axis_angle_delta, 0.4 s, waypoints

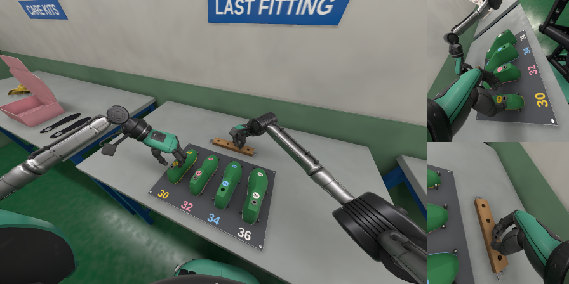R 601 0 883, 1 0 -100, 84 54 1, 13, tips 14 30 125, 24 56 126, 7 60 125, -10 40 66, -21 39 60. L 393 226 951, 3 -4 -100, -13 99 -5, 37, tips 15 -21 124, 24 -74 125, 6 -72 125, -10 -41 62, -21 -39 56. Base. Camera 114 17 1356, 71 15 -69, 19 -98 -1

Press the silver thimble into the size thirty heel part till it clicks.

right position: 0.0 0.0 -0.1; gripper: 1.0; thumb: 0.0 0.1 0.0; index: 0.0 0.1 0.0; middle: 0.0 -0.8 0.0; ring: 0.0 0.0 -0.1; little: 0.0 0.0 0.0
left position: 0.5 -2.1 -0.5; rotation: 0.80 0.60 0.00 2.9; gripper: 3.8; thumb: 0.0 0.0 0.0; index: 0.0 0.0 0.0; middle: 0.0 -0.1 0.0; ring: 0.0 0.0 0.3; little: 0.0 0.0 0.3
base: 0.0 0.0 0.0
